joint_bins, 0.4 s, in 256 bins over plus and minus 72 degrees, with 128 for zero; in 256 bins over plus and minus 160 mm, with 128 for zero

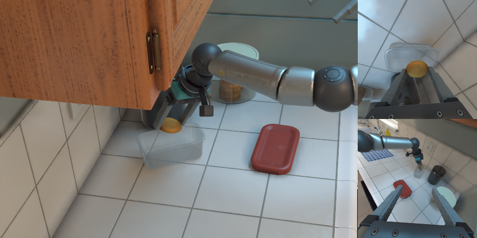R joints 48 10 -14 136 -124 110 3, 383 7 1227, 52 67 -53, 84 -52 15, 80. L joints 76 36 -66 45 70 -64 -26, 648 313 1020, 49 -4 -87, 48 84 23, 59. Torso joints 323. Camera 31 1287 1813, 43 -71 -56, -87 -48 -6

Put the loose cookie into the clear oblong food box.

128 128 128 128 128 128 128 255 120 124 129 120 127 138 125 180 128
